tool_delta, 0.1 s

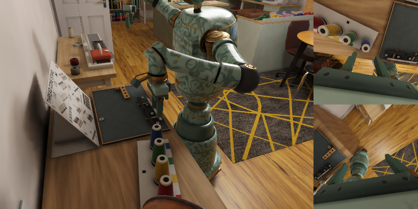R -174 331 1474, 0 100 0, 8 0 100, 110. L 5 457 673, 0 100 0, -28 0 96, 52. Base. Camera 666, 0 54 84, 100 -1 0

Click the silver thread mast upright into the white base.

R500500500500500500500 L500500500500500500500 B500500500
